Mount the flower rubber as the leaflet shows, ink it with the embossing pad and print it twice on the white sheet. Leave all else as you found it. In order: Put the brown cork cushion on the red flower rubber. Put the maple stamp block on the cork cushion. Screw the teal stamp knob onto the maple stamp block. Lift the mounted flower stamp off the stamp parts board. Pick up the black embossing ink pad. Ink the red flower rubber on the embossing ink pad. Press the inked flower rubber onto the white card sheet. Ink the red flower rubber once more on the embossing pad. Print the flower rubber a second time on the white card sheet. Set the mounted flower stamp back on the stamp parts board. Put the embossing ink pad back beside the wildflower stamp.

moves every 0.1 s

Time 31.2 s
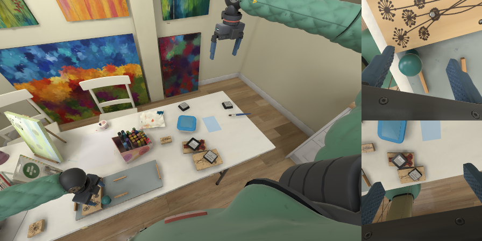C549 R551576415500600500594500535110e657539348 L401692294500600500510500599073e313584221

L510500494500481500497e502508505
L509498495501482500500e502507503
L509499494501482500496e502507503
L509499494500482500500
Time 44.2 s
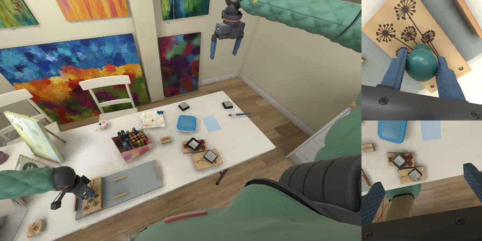C549 R552576415500600500594500535110e657539347 L387694297500600500416500554039e312553244

L500501498500500500513
hold
hold
hold
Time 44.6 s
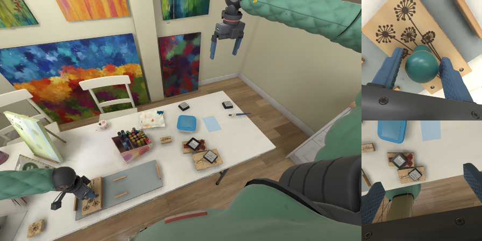C549 R552576415500600500594500535110e657539347 L388695297500600500416500554052e312553244

L500498499500498500500e500504501
L501498499500492500500e498515488
L501498499500483500500e495526474
L500498498501473500500e497527474
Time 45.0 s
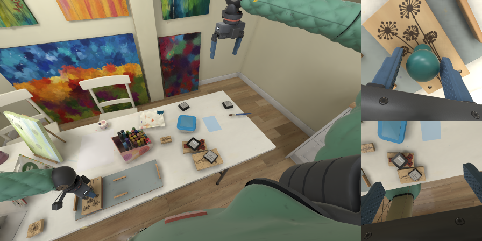C549 R552576415500600500594500535110e657539347 L388694297500600500410500544052e311559237

L499499498501465500500
L500500499500460500500
L500499500500454500500
L500499500500446500500
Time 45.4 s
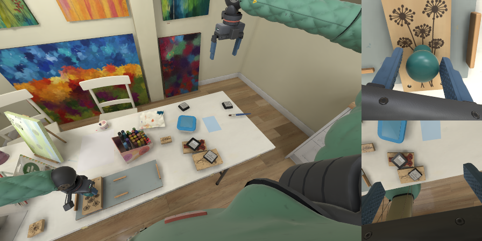C549 R552576415500600500594500535110e657539348 L388695297500600500401500488052e310566230

L500499499500443500500
L500499498501443500500e501511493
L500499498501443500500
L500499499500444500500
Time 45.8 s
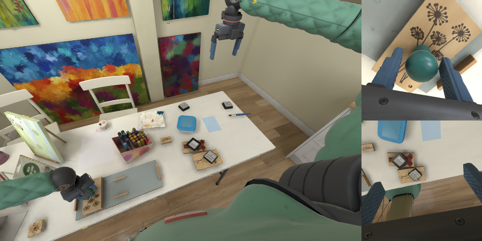C549 R552576415500600500594500535110e657540347 L388695297500600500441500419052e310571224

L500500499500443500500
L500499499500443500500e501509497
L500499499500443500500
L500499500500443500500
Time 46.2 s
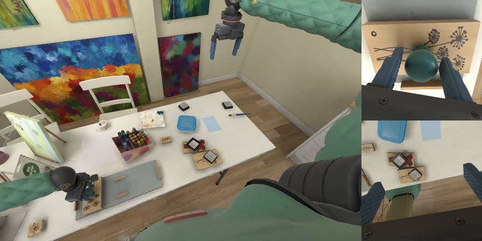C549 R552576415500600500594500535110e657540348 L388695297500600500520500402052e311575221

L500499499500443500500e501509496
L500499499501443500500
L500499499501443500500
L501500498500444500500e501508498
